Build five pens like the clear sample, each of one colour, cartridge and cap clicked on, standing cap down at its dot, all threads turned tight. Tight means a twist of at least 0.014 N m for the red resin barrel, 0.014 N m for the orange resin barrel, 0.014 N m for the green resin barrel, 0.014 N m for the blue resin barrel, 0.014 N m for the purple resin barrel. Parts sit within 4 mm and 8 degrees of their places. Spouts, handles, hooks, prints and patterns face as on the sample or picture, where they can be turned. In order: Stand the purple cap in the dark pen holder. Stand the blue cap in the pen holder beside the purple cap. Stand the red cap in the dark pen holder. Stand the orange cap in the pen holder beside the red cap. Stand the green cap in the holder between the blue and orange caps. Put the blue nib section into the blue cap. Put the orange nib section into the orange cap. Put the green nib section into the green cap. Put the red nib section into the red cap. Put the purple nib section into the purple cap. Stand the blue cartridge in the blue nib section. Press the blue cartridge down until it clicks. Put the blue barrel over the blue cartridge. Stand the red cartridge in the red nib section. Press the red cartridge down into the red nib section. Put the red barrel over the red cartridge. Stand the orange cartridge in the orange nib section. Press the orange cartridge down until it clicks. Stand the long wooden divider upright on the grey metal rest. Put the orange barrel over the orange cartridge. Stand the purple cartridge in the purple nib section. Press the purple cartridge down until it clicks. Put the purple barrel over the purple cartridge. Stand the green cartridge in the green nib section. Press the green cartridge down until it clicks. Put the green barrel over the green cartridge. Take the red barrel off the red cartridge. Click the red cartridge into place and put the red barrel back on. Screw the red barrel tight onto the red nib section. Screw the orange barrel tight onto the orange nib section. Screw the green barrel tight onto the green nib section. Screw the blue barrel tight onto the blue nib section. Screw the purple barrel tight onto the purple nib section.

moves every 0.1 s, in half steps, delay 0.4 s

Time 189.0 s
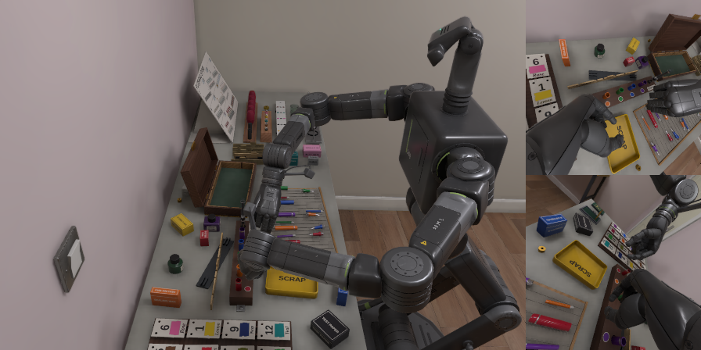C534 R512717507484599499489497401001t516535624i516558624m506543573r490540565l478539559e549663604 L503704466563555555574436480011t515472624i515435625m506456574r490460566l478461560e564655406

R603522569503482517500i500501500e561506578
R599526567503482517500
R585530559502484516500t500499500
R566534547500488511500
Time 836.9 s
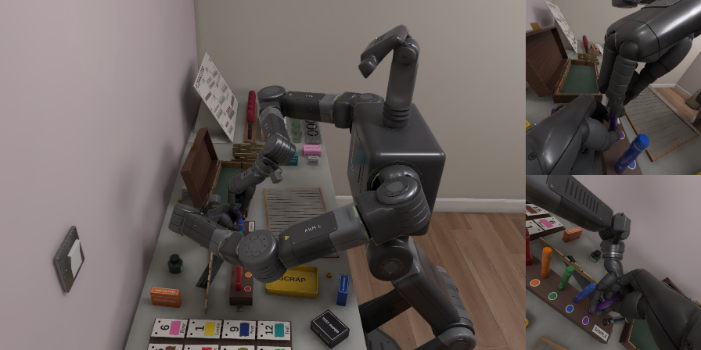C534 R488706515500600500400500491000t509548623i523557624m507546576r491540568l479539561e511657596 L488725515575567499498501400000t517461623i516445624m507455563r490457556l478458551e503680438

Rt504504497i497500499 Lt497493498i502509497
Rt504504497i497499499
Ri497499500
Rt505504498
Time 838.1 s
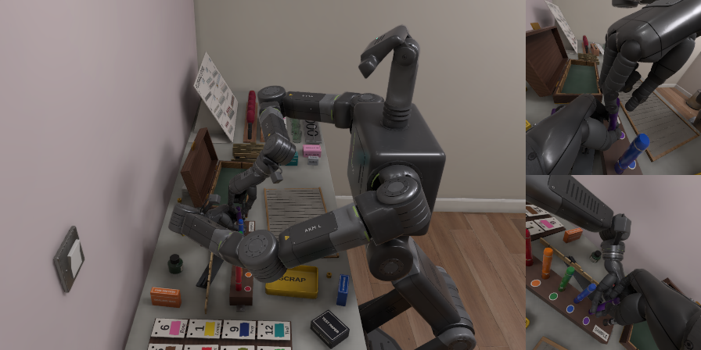C534 R488706515500600500400500491004t518539623i515571625m507545576r491540568l479539561e511657596 L488725515575567499499501400000t517461624i517445625m507455563r490457556l478458551e503680438

Rt502509499i500492499
Rt508511498i496490498
Rt509511498i495490498
Rt508506498i497496499
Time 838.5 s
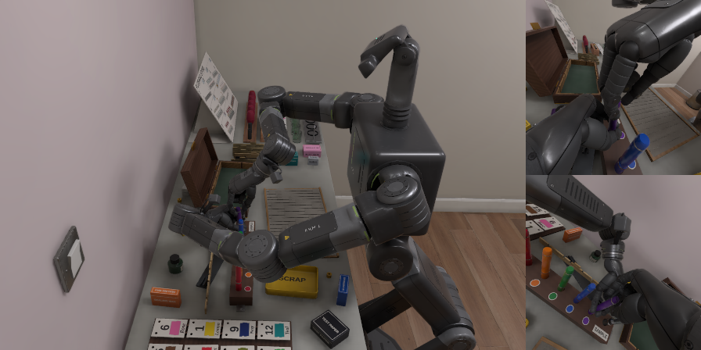C534 R488706515500600500400500492000t503543624i528566625m507545576r491540568l479539561e511657596 L488725515575567499499501400000t516461624i517445625m507455563r490457556l478458551e503680438

Ri498500500
Rt506505497i498501500
Rt505504497i497500499
Rt504504497i496500499
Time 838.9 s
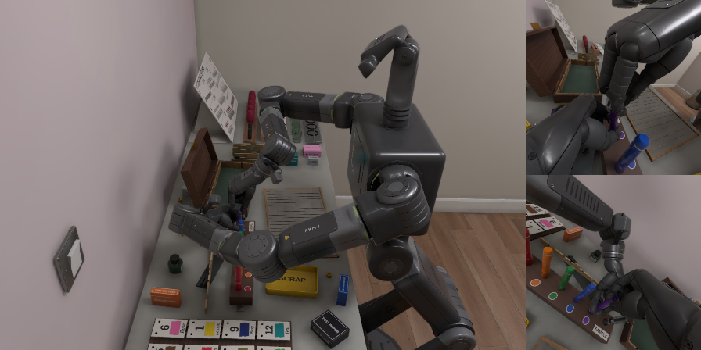C534 R488706515500600500400500491000t509548624i523556623m507546576r491540568l479539561e511657596 L488725515575567499499501400000t516461624i517446625m507455563r490457556l478458551e503680438

Rt504504498
Rt504504498i497499500
Rt505504498
hold
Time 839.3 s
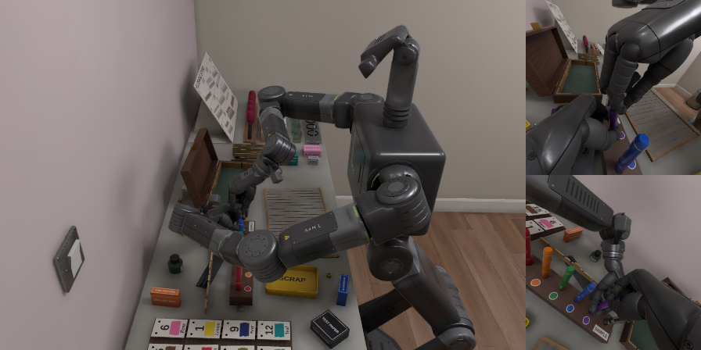C534 R488706515500600500400500491000t515550622i520558623m507545576r491540568l479539561e511657596 L488725515575567499499501400000t516461624i517446625m507455563r490457556l478458551e503680438

Rt503492501i497511502
Rt503490501i497513502
Rt502491501i498513502
Rt494495501i503509501
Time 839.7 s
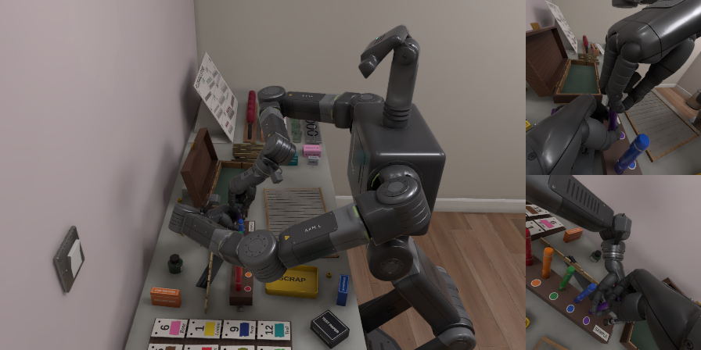C534 R488706514500600499400500491000t515548622i517558623m507545576r491540568l479539561e511657596 L488725515575567499499501400000t516461624i517445625m507455563r490457556l478458551e503680439

Rt488501500i509501500 Lt498493497
Rt486505500i512496500
Rt491507500i509494500
Rt499508500i503493500
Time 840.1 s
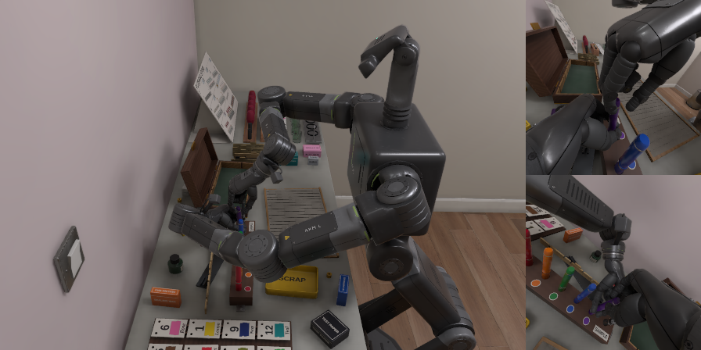C534 R488706515500600500400500491004t516539623i516571625m507545576r491540568l479539561e511657596 L488725515575567499498501400000t516461624i517445625m507455563r490457556l478458551e503680438

Rt506510499i497490499
Rt509511498i495489498
Rt509507498i496494498
hold
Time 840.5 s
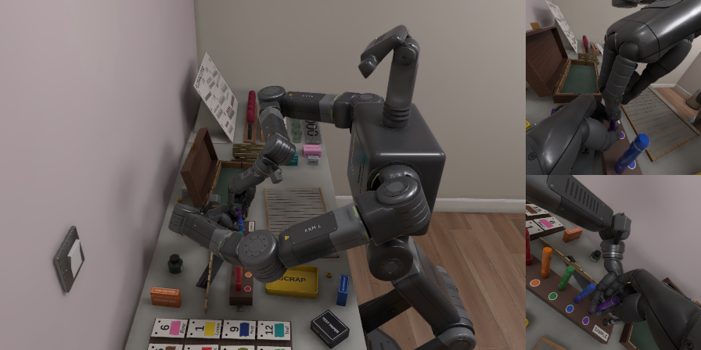C534 R488706515500600500400500492000t503544623i527565625m507545576r491540568l479539561e511657596 L488725515575567499498501400000t517461623i517446625m507455563r490457556l478458551e503680438

Rt506504498i498501500
Rt505504498i498501500
Rt505504497i497500499
Ri497500499
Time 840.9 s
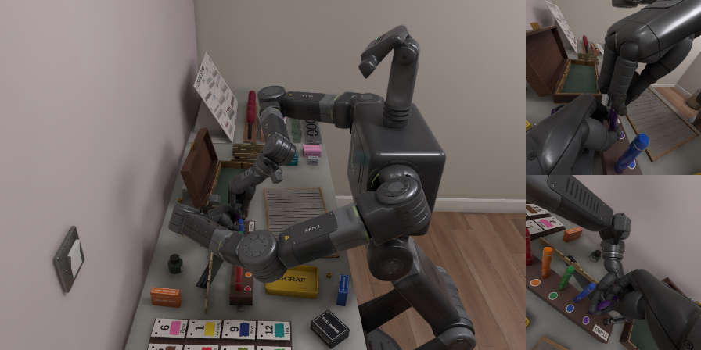C534 R488706515500600500400500491000t511549623i522557623m507545576r491540568l479539561e511657596 L488725515575567499499501400000t516461623i517446625m507455563r490457556l478458551e503680438

Rt504504497i496499499
Ri497499500
hold
Rt502493501i497509502
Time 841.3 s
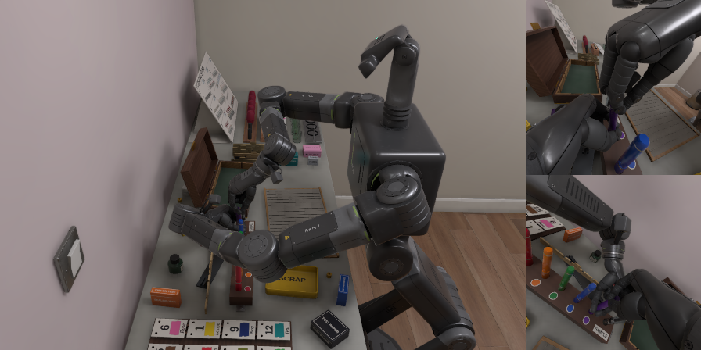C534 R488706515500600500400500491000t515550622i520558623m507545576r491540568l479539561e511657596 L488725515575567499499501400000t517461623i517446625m507455563r490457556l478458551e503680438

Rt503491502i497512502
Rt503491502i498513502
R499500501t497494501i501511501
Rt491499500i507503500
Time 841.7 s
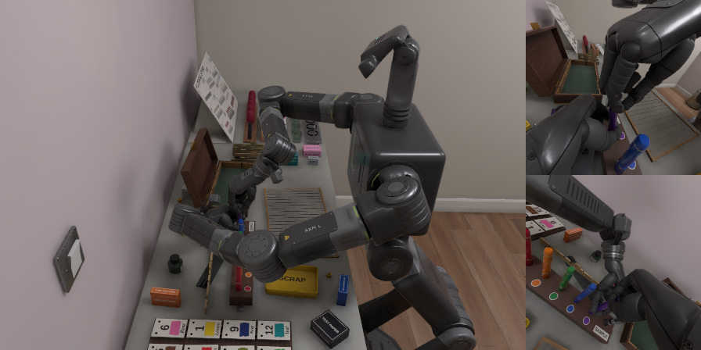C534 R488706514500600499400500491000t515547622i517559623m507545576r491540568l479539561e511657596 L488725515575567499499501400000t517460623i517446625m507455563r490457556l478458551e503680438

Rt486503500i511497500 Lt499493498i500508497
Rt488506500i511494500
Rt495507500i505493500
Rt503509499i499491499
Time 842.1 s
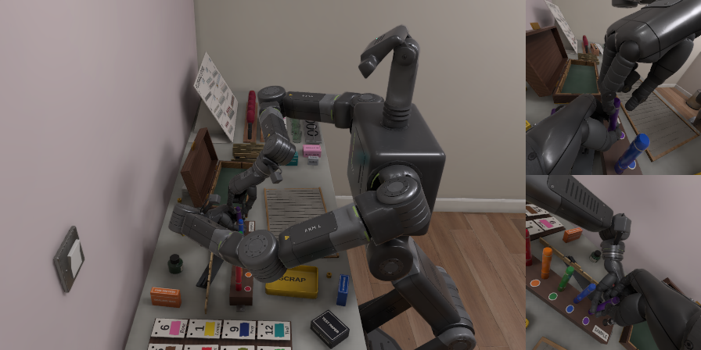C534 R488706515500600500400500492005t514539623i517571625m507545576r491540568l479539561e511657596 L488725515575567499498501400000t517461623i517446625m507455563r490457556l478458551e503680438

Rt508511498i495490498
Rt510508498i496493498
Ri497497499
Rt506505498
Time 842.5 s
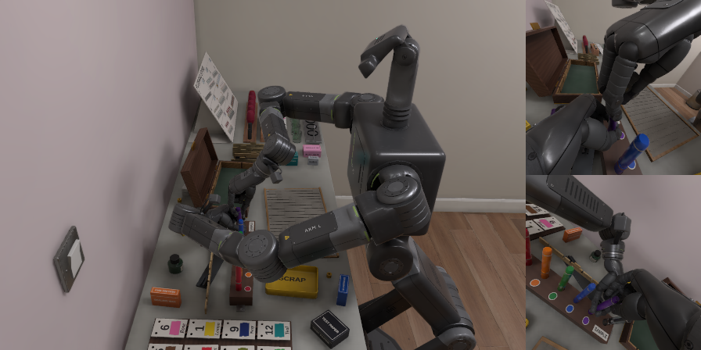C534 R488706515500600500400500492000t504545624i526564625m507545576r491540568l479539561e511657596 L488724515575567499498501400000t517461623i516446625m507455563r490457556l478458551e503680438

Rt505504498i498500500
Rt504504497i497500499
Rt504504497i496500499
Rt504504497
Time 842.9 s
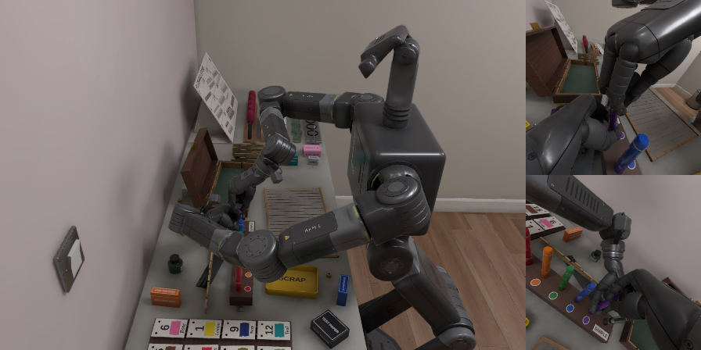C534 R488706515500600500400500491000t512549623i522557623m507545576r491540568l479539561e511657596 L488724515575567499498501400000t517461624i516446625m507455563r490457556l478458551e503680438

Rt504504498i497499500
Rt505504498
Rt503504498
Rt503499500i499503501
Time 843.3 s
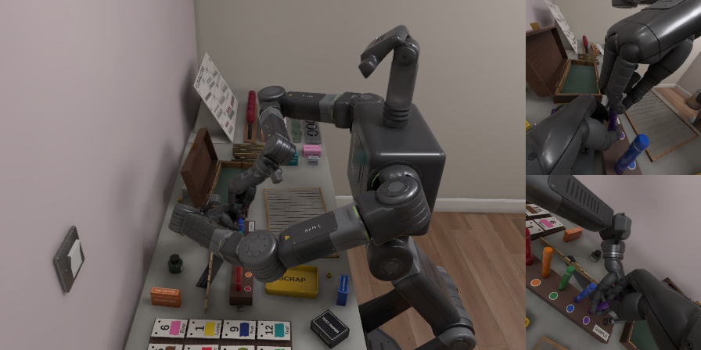C534 R488706514500600500400500491000t515550621i518558623m507545576r491540568l479539561e511657596 L488724515575567499498501400000t517460623i516445625m507455563r490457556l478458551e503680438

Rt503493501i498510502
Rt503490502i497513502
Rt502492501
Rt500495501i499508501
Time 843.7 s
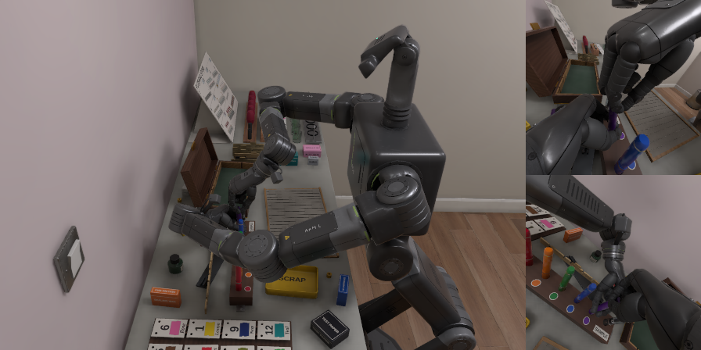C534 R488706514500600499400500491000t515548622i517559623m507545576r491540568l479539561e511657596 L488724515575567499498501400000t517460623i516445625m507455563r490457556l478458551e503680439

Rt498498500
Ri502501500
Rt500499500i500499500 Lt497494498
Rt500495501i500495500m500499499r500500499l500500499
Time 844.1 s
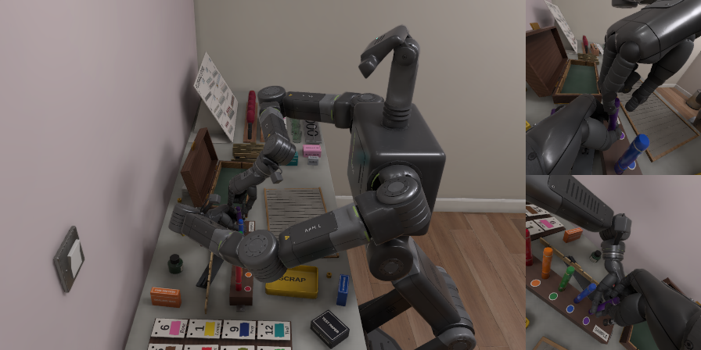C534 R488706515500600500400500491005t518539623i514571625m507545576r491540568l479539561e511657596 L488724515575567499498501400000t517460623i516445625m507455563r490457556l478458551e503680438

Rt499492501i499492500m500499498r499500498
Ri500492500 L501498499500500500500
Ri500493500
Ri501493499
L497498497t499492497i502509497
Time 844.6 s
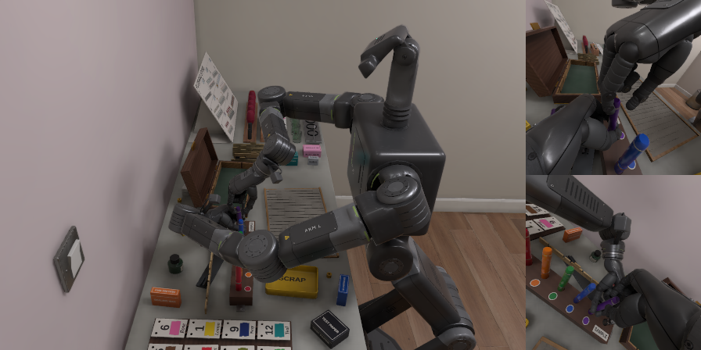C534 R488706515500600500400500492008t516534624i515569626m507544575r490540567l479539560e511657596 L488724515575567499498501400000t516460624i516445625m507455563r490457556l478458551e503680438

Ri501494498
Rt500498500i500497498 Lt499496499i501505499
Ri500497499 L494498497t499500500i499500500
Ri500498499 L493498496t499501500i499499500
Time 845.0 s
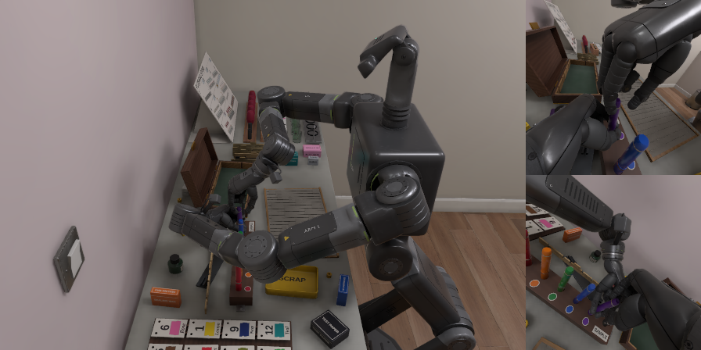C534 R487706515500600500400500491010t515530624i515565626m507544574r490540566l479539560e511657596 L488725515575566499498501400000t516460624i516446625m507455563r490457556l478458551e503680438

L494498497499498501500t499502500i499499499
Ri500498499 Lt499502500i500499499
Ri500498500 Lt499503500i500499499
Ri500499500 Lt499508500i499494500m500502503r500502504l501502503
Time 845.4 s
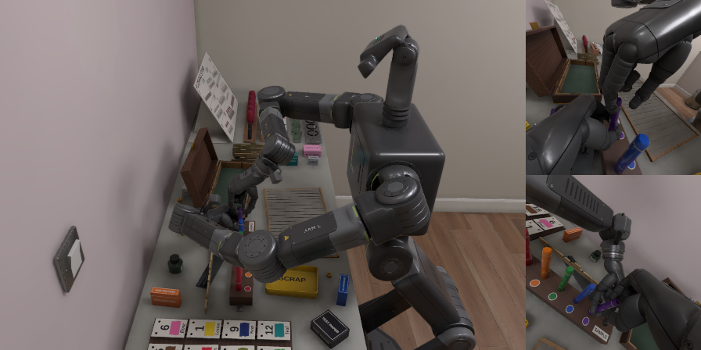C534 R487707515500600500400500491011t515528624i515565625m507544574r490540566l479539560e511657596 L488725515575566499498501400000t517461624i516443626m507455563r490457556l478458551e503680439

Lt499508500i499494499m500501504l500501503
Li498494499m499501508r500502507l501503504
Ri500501500 Lr500500504l501501505
R501494499i500502500 Li500499500r500500504l500500503
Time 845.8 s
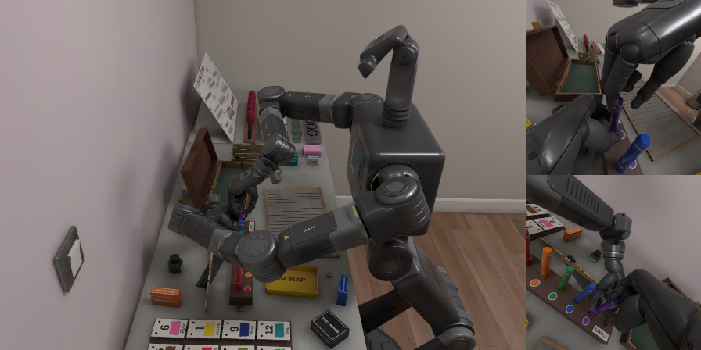C534 R488707515500600500400500491011t515528624i515564625m507544574r490540566l479539560e511657596 L487725515575567499499500400003t516465624i516439625m507455564r490457556l478458551e503680438

R501486499 Li500502501m500500502r500500502l500500503
R501472499 L501496499m500500502r500500502
R501456499 L499494499m500500502r500500502
R501456499 L493488499i500501500m500500502l501500502
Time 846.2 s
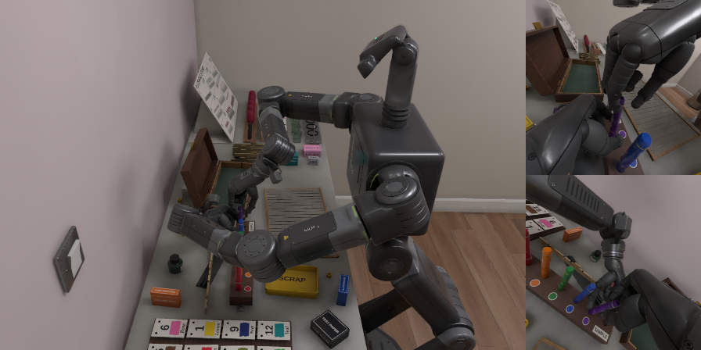C534 R487706515500600500400500491011t515528624i515564625m507544574r490540566l479539560e511657596 L487725515574567499499500400012t515471624i515433625m506457571r490459563l479460557e503680438

R501472499 L487482499r500501501
R501490499 L479474499r500501501
L473468499
L475470501
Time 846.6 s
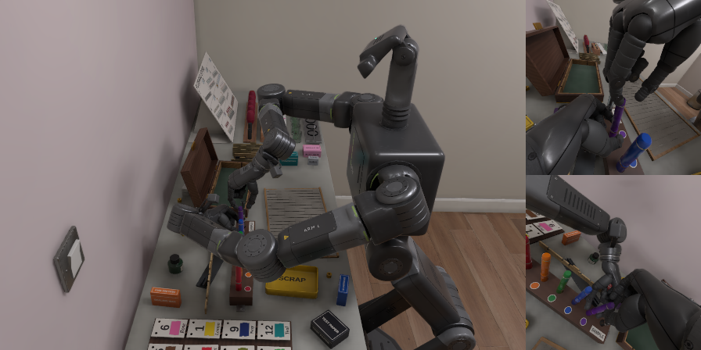C534 R487700515500600500400500491011t515528624i515565625m507544574r490540566l479539560e510654596 L486724515574567499499500400011t515472624i515434626m506457573r490459565l478461558e503679439

L487482499
hold
L503498497
hold
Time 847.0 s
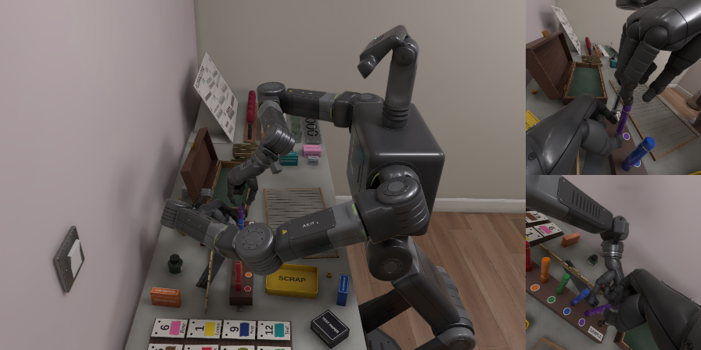C534 R487699515500600500400500491011t515528624i515565625m507544574r490540566l479539560e510653596 L481719515575567499499500400011t515472624i515434626m506457574r490460566l479461560e501676442

R501500499
R497514506
R495528511
R496534510
R499530504
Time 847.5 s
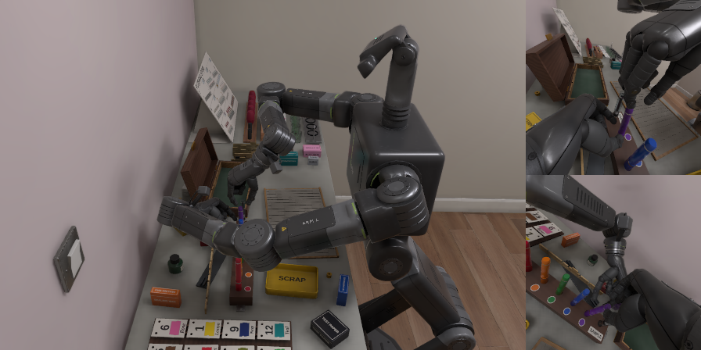C534 R487699515500600500400500491011t515528624i515565625m507544574r490540566l479539560e510653596 L481718515574567499499500400011t515472624i515434626m506457574r490460566l479461560e501675443

R501518501
hold
hold
hold
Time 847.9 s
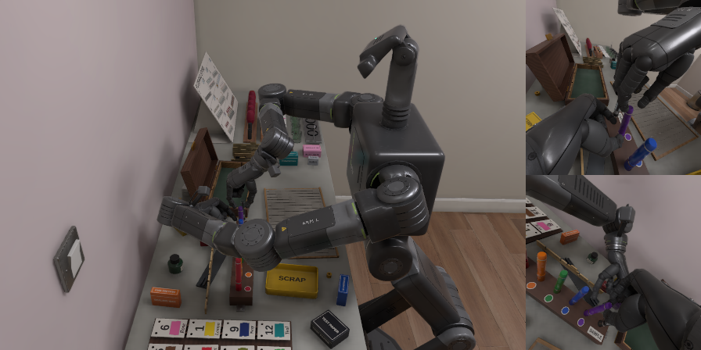C534 R486704516500600500400500491011t515528624i515565625m507544574r490540566l479539560e512657598 L481718515574567499499500400011t515472624i515434626m506457574r490460566l479461560e501675443

Rt500504500i500497500
hold
Rt500504500
Rt500504500i500497500
hold
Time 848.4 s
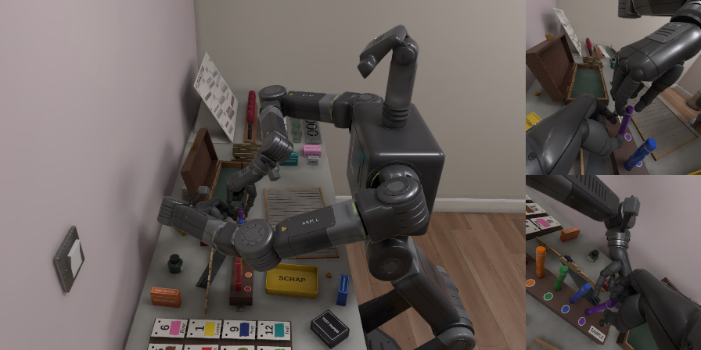C534 R486706517500600500400500491011t515529624i515565625m507544574r490540566l479539560e512657598 L481718515574567499499500400011t515472624i515434626m506457574r490460566l479461560e501675443

Rt500503500i500497500
Rt499500500i500501500
Rt500504499i500496499m500500499r500500499l500500499
Rt501506498i501494498m500500497r500500497l500500497
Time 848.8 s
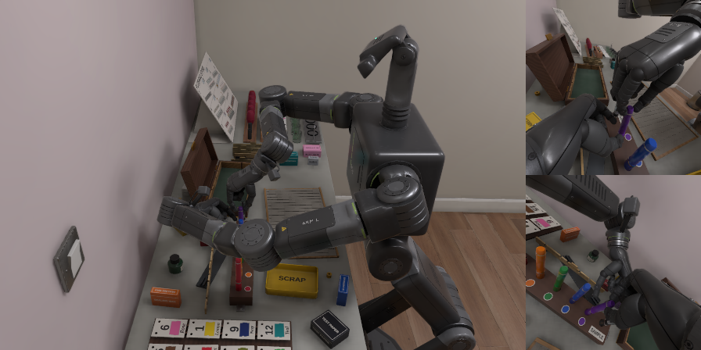C534 R486706517500600500400500491004t515534624i515561625m507544574r490540566l479539560e512657598 L481718515574567499499500400011t515472624i515434626m506457574r490460566l479461560e501675443

Ri501493498l501500497
Rt501506498m500500497r500500497
Rm500500497r500500497l501501498
Rm500500497l500500498
Rm500500497r500500497l500500498
Rm500500497r500501497l500500498
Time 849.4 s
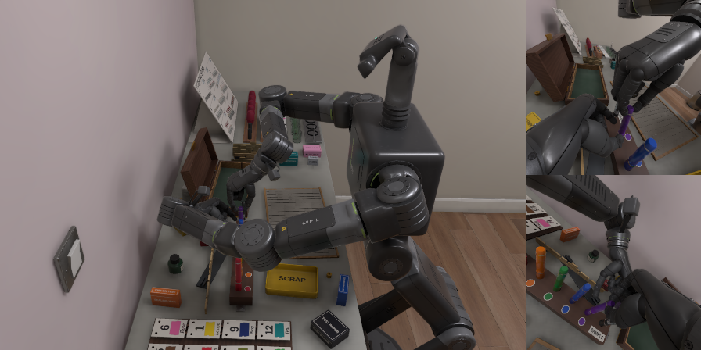C534 R486706517500600500400500491002t515535624i516560625m507544571r490540562l479540557e512657598 L481718515574567499499500400011t515472624i515434626m506457574r490460566l479461560e501675443

hold
R503498494m500500497l500501498
R505498491
R508498489r500501499
R507498490
R505498491
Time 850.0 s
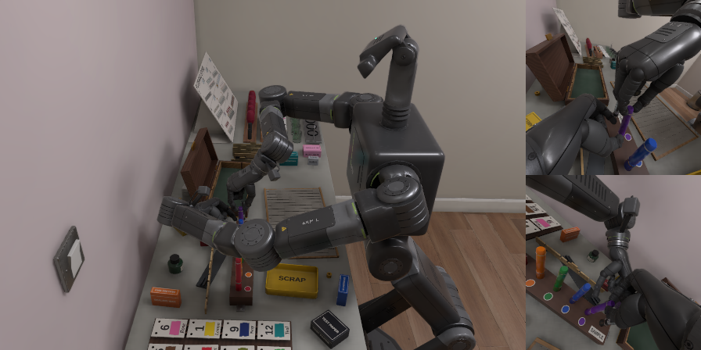C534 R486706517500600500400500491002t515535624i516560625m507544567r490541559l478540554e512657598 L481718515574567499499500400011t515472624i515434626m506457574r490460566l479461560e501675443

hold
hold
hold
Rt500503499i500497499
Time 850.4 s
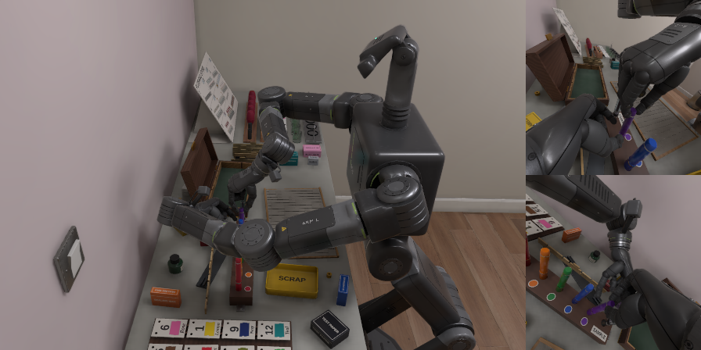C534 R487706515500600500400500491002t515535624i516560625m507544565r490541558l478541553e511658596 L481718515574567499499500400011t515472624i515434626m506457574r490460566l479461560e501675443

Rt499500500i500499500
Rt500499500i500501500
Rt500498500i500502500
Ri500503500
Rt501498500
Rt500497500m500500502r500500502l500500501
Rt500497500i500501500m500498504r500498503l500499504
R503494500i500501500m500497504r500497504e499490501
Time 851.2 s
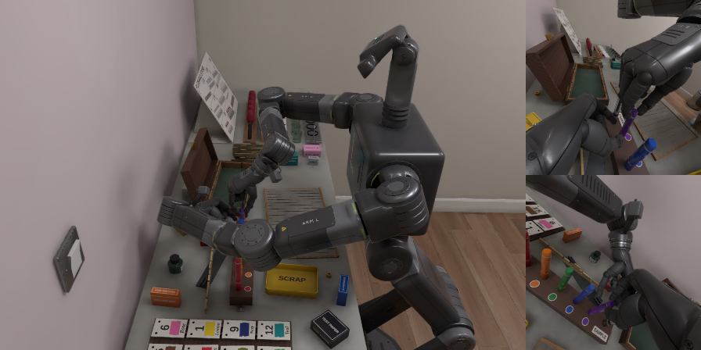C534 R487706515500600500400500491005t515533624i516561625m507544565r490541558l478541553e511658596 L481718515574567499499500400011t515472624i515434626m506457574r490460566l479461560e501675443

R503486500t500498500i500501500m500498504r500498503l500500503
R501472499m499500502r500500502l500500502
R501458499m499500502r500500502
R503458497m500500502r500500502
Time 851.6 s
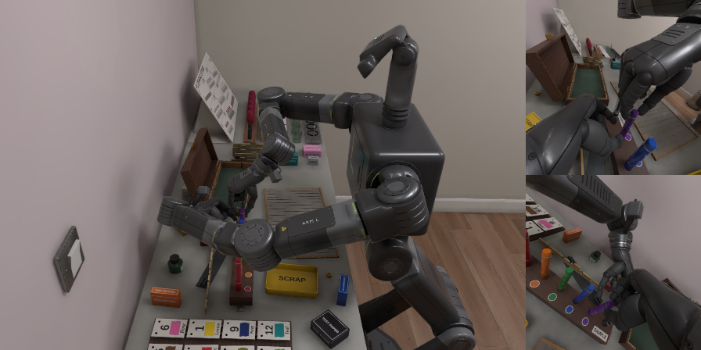C534 R487706515500600500400500491009t515530624i516564625m507543568r490540560l478540555e511657596 L481718515574567499499500400011t515472624i515434626m506457574r490460566l479461560e501675443

R503474497m500500502r500500502l501500501
Ri499500500r500501502l501499502
Rm500501501
Rm500501501
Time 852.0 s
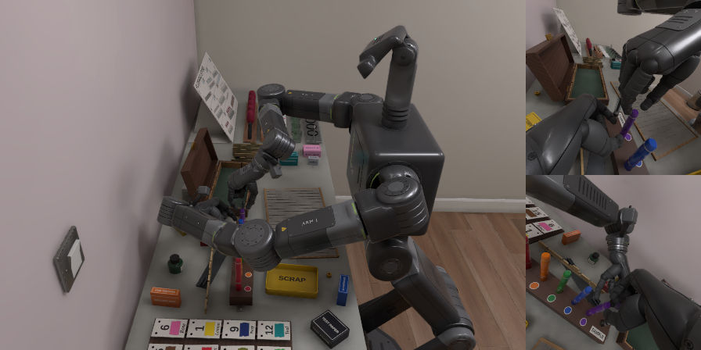C534 R487700515500600500400500492010t515529624i516565625m506542571r490539563l478540558e510654596 L481718515574567499499500400011t515472624i515434626m506457574r490460566l479461560e501675443

R503500500 L504500498
R503506500m500501501 L513510498
R503516500m500501501 L524522498
R504526498m500501501 L532530498
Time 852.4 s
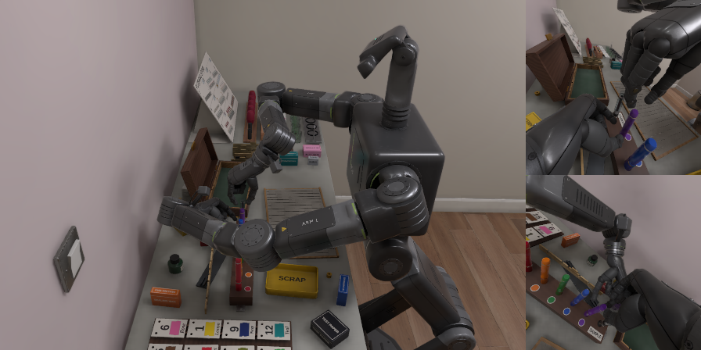C534 R487698515500600500400500491010t515528624i515565625m507542572r490540566l479539559e510653596 L481718515574567499499500400011t515472624i515434626m506457574r490460566l479461560e501675443

R504532498501502499500 L532530498
R501528499 L524520498
R501520499500500500500
hold
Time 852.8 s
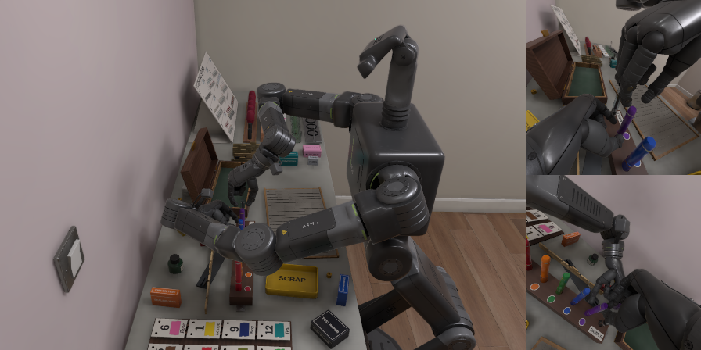C534 R487701515500600500400500491011t515528624i515565625m507543573r490540566l479539560e510655596 L484722515574567499499500400011t515472624i515434626m506457574r490460566l479461560e502678440

R503504500
hold
hold
hold
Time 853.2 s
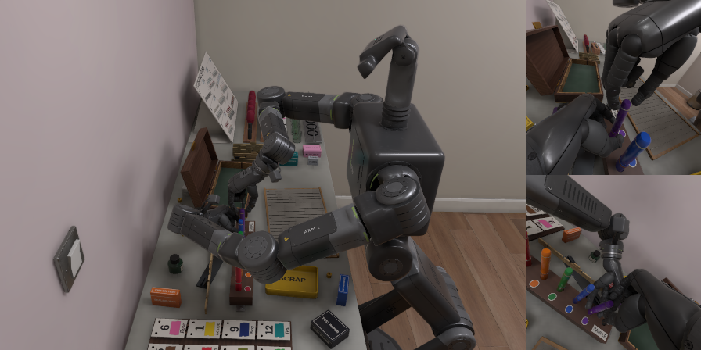C534 R488706515500600500400500492011t515528624i515565625m507543574r490540566l479539560e511658596 L487725514574567499499500400011t515472624i515434626m506457574r490460566l479461560e503681438

Rt500504500i501496500 Lt500496500i501505500
hold
Li500505500
Rt500503500i500496500 Lt500497500i500505500
Rt500503500i500496500 Lt500497500i500505500
Ri500496500 Lt500499500i500501499
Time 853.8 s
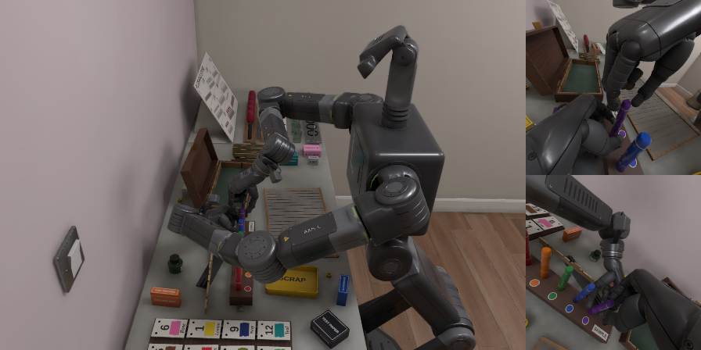C534 R488706515500600500400500492009t515530624i515564625m507543574r490540566l479539560e511658596 L487725514574567499499500400008t515470624i516436626m506457574r490460566l479461560e503681438

Rt500501499i500498499 Lt500497499i501505498
Rt500506498i501494498m500500499r500501499l500500499 Lt500493498i501509497m500500498r500500497l500500498
Rt501510497i502490496m500500497r500500497l501500497 Lt501489497i502512496m500500497
Lm500500497l501500497
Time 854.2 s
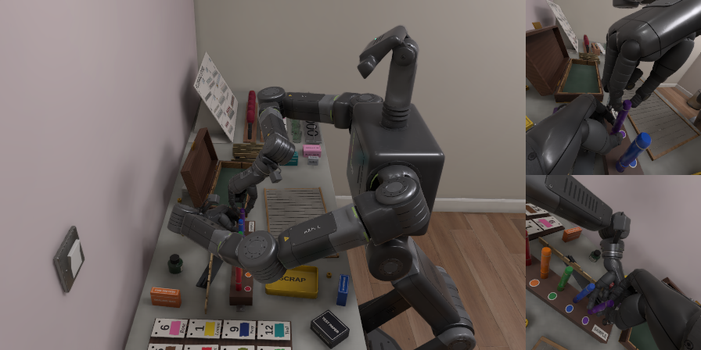C534 R488706515500600500400500492004t515533624i516560626m507543574r490540566l479539560e511658596 L487725515574567499499500400004t515468624i516440626m506457574r490460566l479461560e503681438

Rt501510497m500500497r500500497 Li502512496m500500497r500500497l501500497
Rm500500497r500500497l501500497 L501498499m500500497
Rm500500497 Lt501489497m500500497r500500497l500500498
Rm500500497r500500497 Lm500500497r500500497l500500498
